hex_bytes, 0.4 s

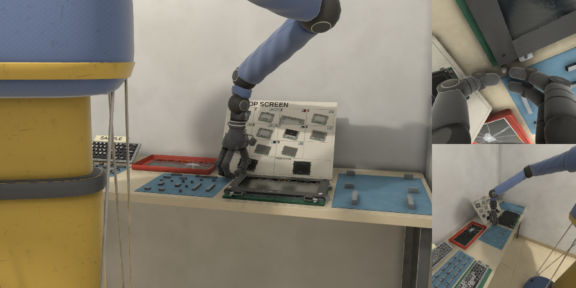R 62 444 1784, -7 100 2, -70 -4 -72, 15, tips 0 -19 158, 15 18 160, -15 18 160. Base. Camera 442, 0 18 98, 100 0 0

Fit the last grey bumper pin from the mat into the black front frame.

8108098067E67EE813E6C800800800800800800800800800800800800
